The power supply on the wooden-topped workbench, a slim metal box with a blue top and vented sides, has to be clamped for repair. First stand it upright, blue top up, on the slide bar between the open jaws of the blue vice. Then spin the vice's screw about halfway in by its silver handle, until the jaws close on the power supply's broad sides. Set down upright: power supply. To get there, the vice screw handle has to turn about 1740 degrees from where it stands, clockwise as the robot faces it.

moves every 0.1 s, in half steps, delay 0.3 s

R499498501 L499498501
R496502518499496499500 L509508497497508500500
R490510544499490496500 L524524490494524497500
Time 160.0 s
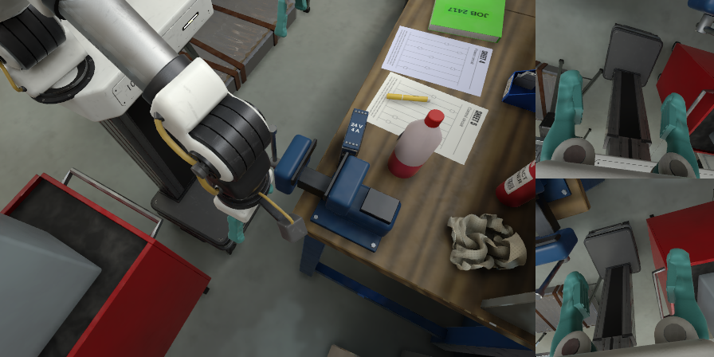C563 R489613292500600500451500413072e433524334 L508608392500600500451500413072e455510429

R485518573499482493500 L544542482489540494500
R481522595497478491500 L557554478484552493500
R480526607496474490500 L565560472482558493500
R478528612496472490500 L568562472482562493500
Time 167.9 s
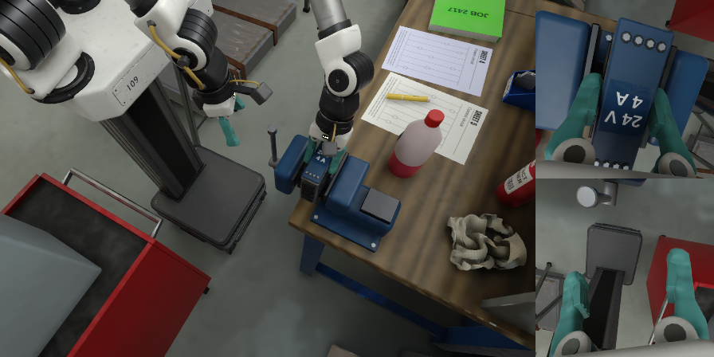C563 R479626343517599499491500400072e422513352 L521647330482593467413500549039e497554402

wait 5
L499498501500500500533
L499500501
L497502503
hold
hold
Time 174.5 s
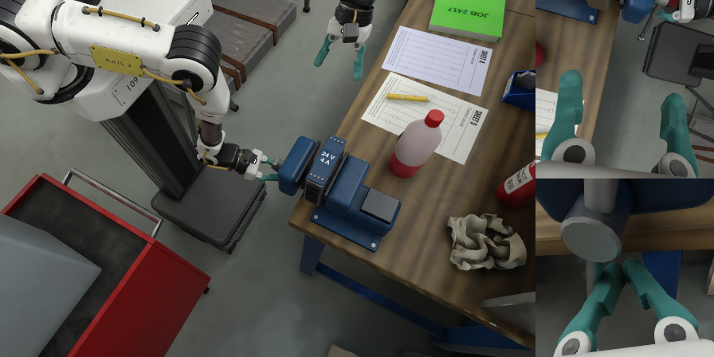C563 R503687347592531475474500403000e465593354 L531625373481593468413500550072e493531432

R476388448
R457428413
R445474394
R447528395
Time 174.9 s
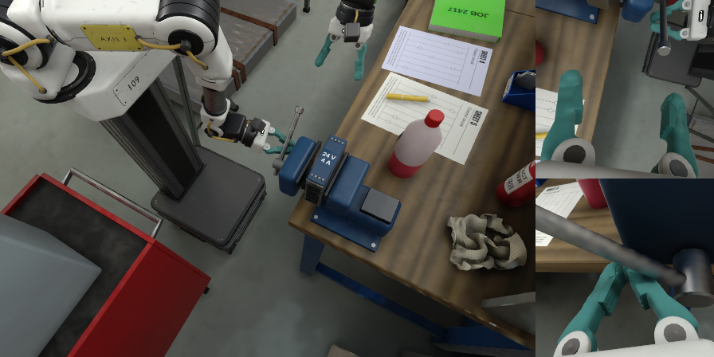C563 R508669355592532476475500403000e467574356 L531625374481593468413500550072e493531432

R455572412
R475602452 L497498500
R494616494
R515606538 L497498503
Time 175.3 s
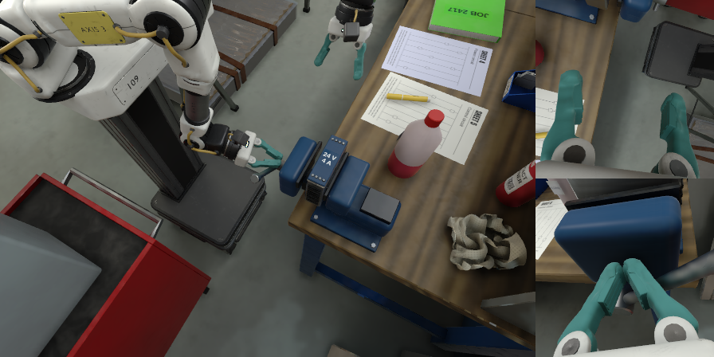C563 R499662338592531476475500403000e465568348 L531625373481593468413500550072e493531432

R536582577
R553536599
R560490609
R549468589
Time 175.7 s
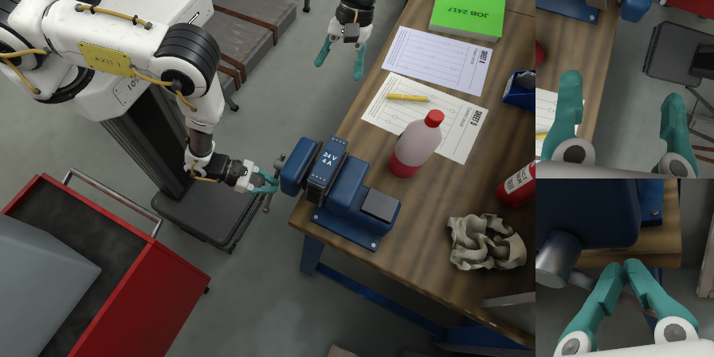C563 R498682334592530476475500403000e465589346 L531625373481593468413500550072e493531432

R529474552 L499498501
R511488520
hold
hold
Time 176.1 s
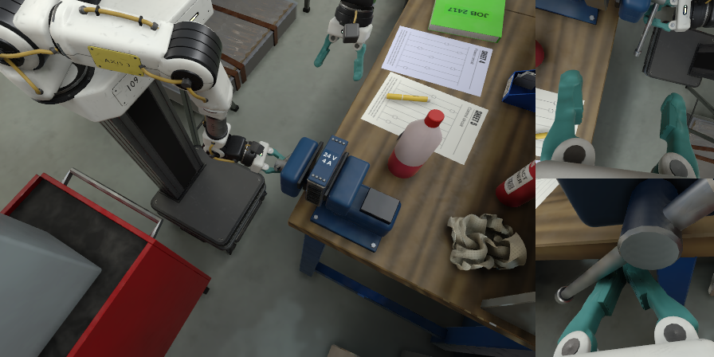C563 R508684352592531476475500403000e465590354 L531626373481593468413500550072e493531432

R508450514 L497498500
R513404521
R501376499
R485382465
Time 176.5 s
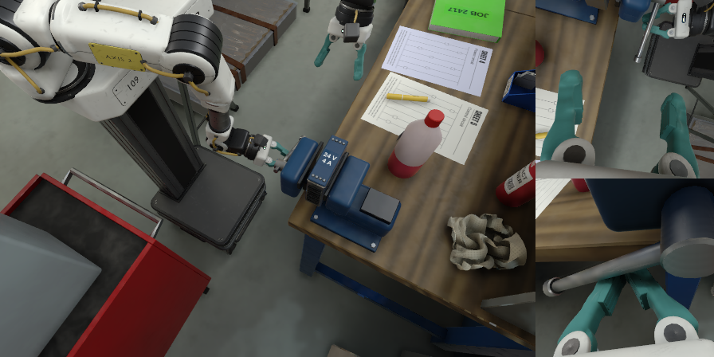C563 R508684353592531476475500403000e466590354 L531625373481593468413500550072e493531432

R464412423
R450452398
R444506389
R448552399
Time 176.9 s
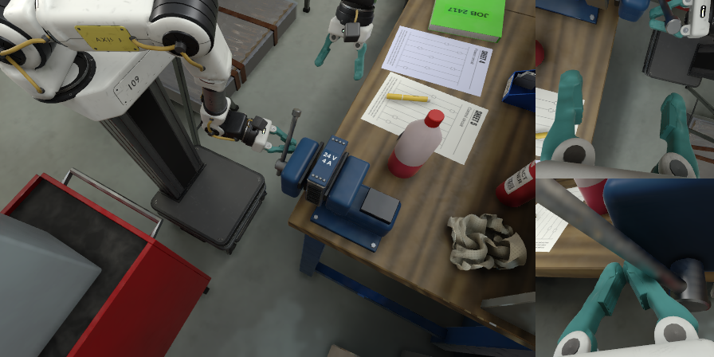C563 R508666353592532476475500403000e466572352 L531625374481593467413500550072e493531432

R464592432
R482612473
R507612521
R525598560
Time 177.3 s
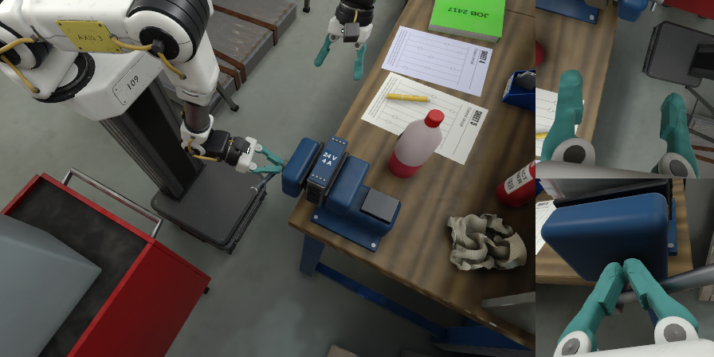C563 R499664335592531476475500403000e465570344 L531625373481593468413500550072e493531432

R548556591
R557514606
R556460602
R548420585
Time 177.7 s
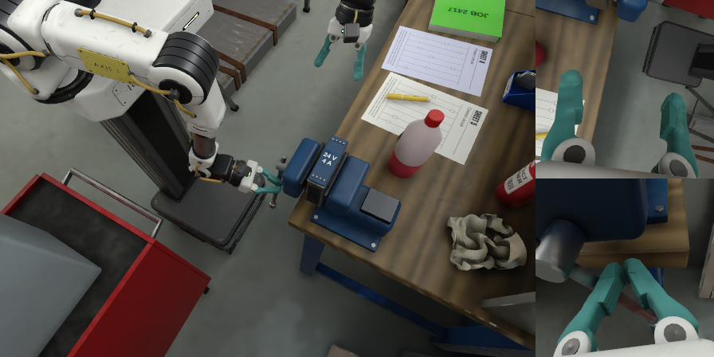C563 R500684335592530476475500403000e464590344 L531625373481593468413500550072e493531432

R528388545
R506376506
R480384457
R461412421
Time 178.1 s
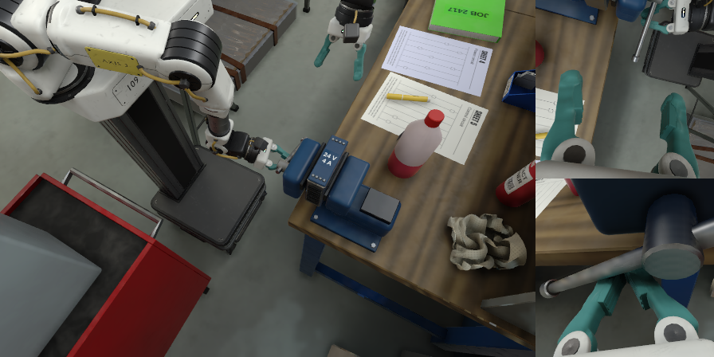C563 R510678353592531476474500403000e466582351 L531626373481593468413500550072e493531432

R448462396
R444510389
R452560406
R466594438
